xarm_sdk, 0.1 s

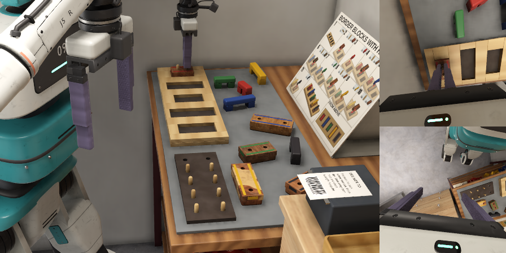R 334 -164 1154, 0 0 -100, 0 100 0, 128. L 146 691 889, 0 0 -100, 48 -88 0, 9. Base. Camera 735 -833 1591, -31 81 -50, 93 36 2
right.set_servo_cartesian([334.1, -164.0, 1153.8, 180.0, 0.0, -180.0])
right.set_gripper_position(850)
left.set_servo_cartesian([146.0, 691.2, 889.1, -179.9, -0.1, 28.7])
left.set_gripper_position(59)
base.move(0.0, 0.0, 0.0)

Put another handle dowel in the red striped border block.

right.set_servo_cartesian([334.2, -164.1, 1153.9, 180.0, 0.0, -180.0])
left.set_servo_cartesian([146.0, 691.2, 885.1, -179.9, -0.1, 28.7])
left.set_gripper_position(0)
